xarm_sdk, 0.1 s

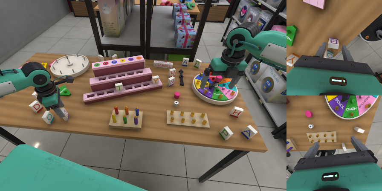R 627 -138 985, 0 -1 -100, 32 -95 0, 110. L 379 504 867, -1 0 -100, -75 -66 0, 54. Base. Camera 130 26 1390, 64 21 -74, 31 -95 0
right.set_servo_cartesian([627.1, -137.6, 984.8, 179.7, 0.2, 18.8])
right.set_gripper_position(850)
left.set_servo_cartesian([379.3, 504.4, 867.0, 179.8, 0.5, -48.9])
left.set_gripper_position(415)
base.move(0.0, 0.0, 0.0)

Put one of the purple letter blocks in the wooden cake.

right.set_servo_cartesian([626.8, -137.5, 984.9, 179.8, 0.2, 18.8])
left.set_servo_cartesian([379.2, 505.0, 853.7, 179.8, 0.5, -48.9])
